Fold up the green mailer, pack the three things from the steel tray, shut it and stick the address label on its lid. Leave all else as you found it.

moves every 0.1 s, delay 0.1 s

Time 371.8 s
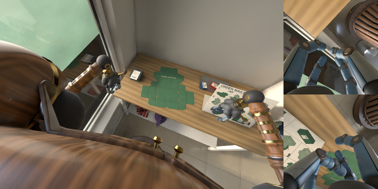C562 R644699311500600500409500541000t500534622i530500679m500530679r470500679e641634206 L446687365500600500591500459020t500510679i530500679m500470679r470500679e370639296 E523562

hold
hold
E496500
Rt500500499 E476500
E447500
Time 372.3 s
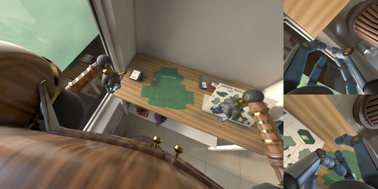C562 R644700312500600500409500541000t500534622i530500679m500530679r470500679e641634207 L445688365500600500591500459020t500510679i530500679m500470679r470500679e369639296 E523562

E422500
E416499
Rt500500501 E432499
hold
hold
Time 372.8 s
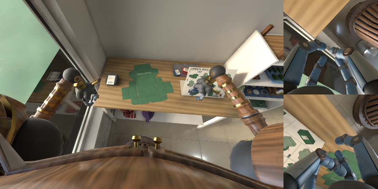C562 R608700358500600500400500507000t500534622i530500679m500530679r470500679e641634260 L403687339500600500600500493020t500510679i530500679m500470679r470500679e356639249 E503562

hold
hold
hold
hold
hold
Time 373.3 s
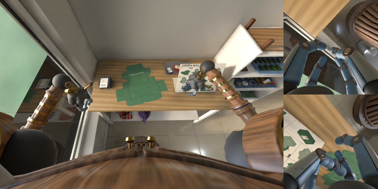C562 R600700365500600500400500501000t500535622i530500679m500530679r470500679e639634268 L397687333500600500600500500020t500510679i530500679m500470679r470500679e355639240 E499562

hold
Rt500500499 L500500498
L500501498
L501502498501500499500
L501503498
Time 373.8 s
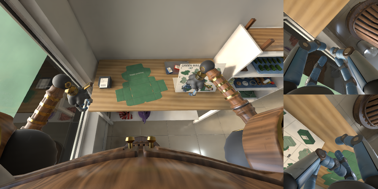C562 R600700365500600500400500501000t500534622i530500679m500530679r470500679e639634268 L397688333500600500600500500020t500510679i530500679m500470679r470500679e355639240 E499562

L501504497501501499500
Rt500500501 L501506497501501498500e506506493
L502507498502501498500e509507492
L502507498502501498500e508506491
L502508497502501497500e508506491
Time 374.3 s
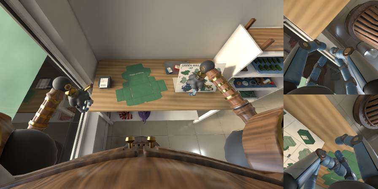C562 R600700365500600500400500501000t500534622i530500679m500530679r470500679e639634268 L398691332503600502600497498020t500510679i530500679m500470679r470500679e358641236 E499562

L503509498503501497500e509508489
L504510498504501497500e510508489
L504510498504501497500e512508488
L504510499504501497500e513508488
L505510499504502497500e515509488
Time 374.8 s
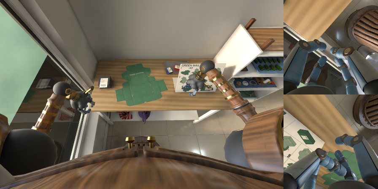C562 R600700365500600500400500501000t500535622i530500679m500530679r470500679e639634269 L399696332509599507600491496020t500510679i530500679m500470679r470500679e363645229 E499562

Rt500500499 L505511500505502497500e516510487
L505511501506502497500e517510486
L505510502506502497500e519510487
L506509503507501498500e520510488
L506509505508501498500e521511488
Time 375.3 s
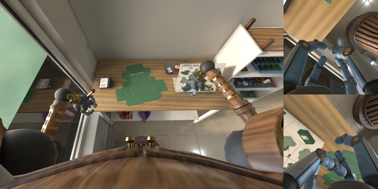C562 R600700365500600500400500501000t500535621i530500679m500530679r470500679e639634269 L403702333515597516599486491020t500510679i530500679m500470679r470500679e372650221 E499562

Rt500500501 L506508506508502498500e522511489
L506507507508502498500e523510490
L505506509509502499500e524510491
L505505511510502500500e526511492
L504503512510501500500e526511494
